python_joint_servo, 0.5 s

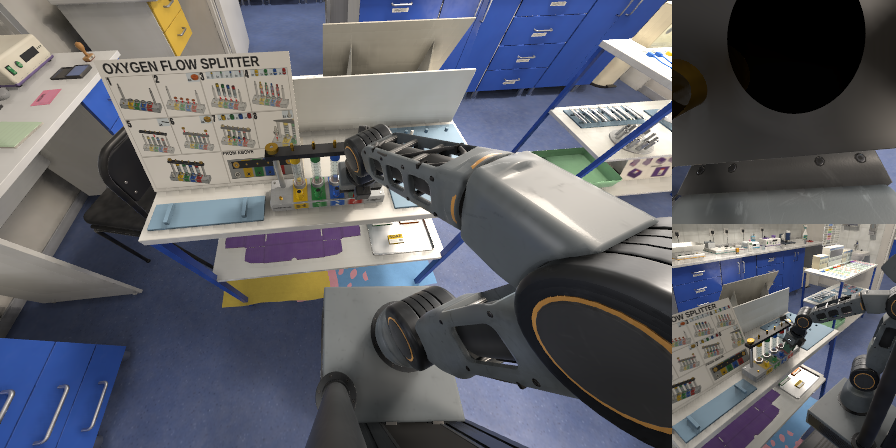R joints -22 -14 132 -9 42 22, 380 111 55, 35 4 -93, 10 -100 0, 17. Torso joints 303. Base. Camera 6 165 495, 52 -1 -85, -1 -100 0
arm.servo_j([-0.387, -0.236, 2.308, -0.149, 0.726, 0.382])
arm.gripper.move(0.017)
torso.move(0.303)
base.move(0.000, 0.000, 0.000)

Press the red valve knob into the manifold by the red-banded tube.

arm.servo_j([-0.384, -0.219, 2.315, -0.148, 0.713, 0.381])
arm.gripper.move(0.000)
torso.move(0.302)
